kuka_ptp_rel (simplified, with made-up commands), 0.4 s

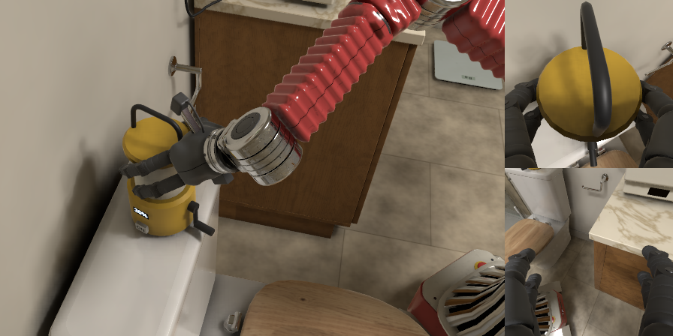R joints 54 38 -22 120 86 -83 79, 512 -97 973, 25 77 -58, 94 -33 -3, 126, tips 18 -74 147, 18 74 147, -18 74 147, -18 -74 147. L joints 129 26 100 88 -67 -76 -15, 440 786 961, 73 23 -64, 30 -95 0, 106, tips 18 62 147, 18 -60 147, -18 -60 147, -18 60 147. Torso joints 302. Camera -103 1032 1609, 53 -41 -75, -55 -83 6

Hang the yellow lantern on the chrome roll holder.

R: PTP_REL {A1 0.00, A2 -0.02, A3 -0.01, A4 -0.06, A5 -0.01, A6 0.00, A7 -0.04}
L: PTP_REL {A1 -0.12, A2 -0.01, A3 0.07, A4 -0.27, A5 0.04, A6 0.13, A7 0.23}
L: GRIP(95.9)
L: SET_thumb({thumb_x 0.0, thumb_y -3.9, thumb_z 0.1})
L: SET_index({index_x 0.0, index_y 4.7, index_z -0.1})
L: SET_middle({middle_x 0.0, middle_y 4.7, middle_z -0.1})
L: SET_ring({ring_x 0.0, ring_y -4.7, ring_z -0.1})
